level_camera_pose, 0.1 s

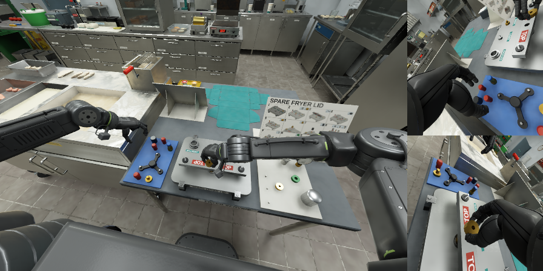R 25 494 278, 0 100 0, -70 1 71, 23, tips 13 22 104, 21 58 105, 5 57 105, -9 36 47, -18 35 43. L -275 435 368, 0 100 0, -71 0 -71, 51, tips 12 -7 104, 20 -71 105, 5 -71 105, -8 -34 55, -18 -33 50. Base. Camera 1438, 0 76 65, 100 0 0
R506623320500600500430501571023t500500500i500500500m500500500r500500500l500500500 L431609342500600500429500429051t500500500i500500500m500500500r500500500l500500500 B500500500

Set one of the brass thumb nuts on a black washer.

R490622325500600500426499567008t502520494i498489497m500491497l501499501 L431609342500600500429500430051r500500499
